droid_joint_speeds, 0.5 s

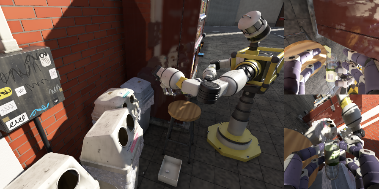R joints 76 -8 -101 102 -22 -29 124, 400 531 742, 11 99 -4, 47 -2 88, 52, tips 30 -38 234, 29 40 234, -29 39 234, -29 -37 234. L joints 49 94 -45 101 138 -86 114, 510 594 747, -2 -71 -71, 30 -68 67, 84, tips 30 55 234, 29 -55 234, -29 -55 234, -29 55 234. Torso joints 338. Camera -320 1735 1440, 66 -57 -48, -66 -75 -1

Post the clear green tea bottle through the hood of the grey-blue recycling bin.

[0.00, 0.00, 0.00, 0.00, 0.00, 0.00, 0.00, 0.82, 0.000, 0.000, 0.000, 0.000, 0.000, 0.000, 0.000, 0.000, 0.000, 0.000, 0.000, 0.000, -0.06, -0.01, -0.05, 0.13, -0.04, 0.17, 0.02, 0.62, 0.000, -0.003, 0.000, 0.000, 0.005, 0.000, 0.000, 0.005, 0.000, 0.000, -0.006, 0.000, 0.000]
